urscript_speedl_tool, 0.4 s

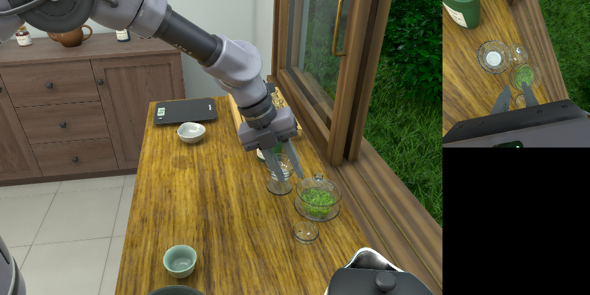R 127 462 586, 42 91 -7, 89 -42 -15, 30. Camera 574, -3 55 83, 100 5 0

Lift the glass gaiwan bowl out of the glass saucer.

speedl(in_tool([0.000, 0.002, 0.071, 0.00, 0.00, 0.00]), a=5)
rq_move(186)
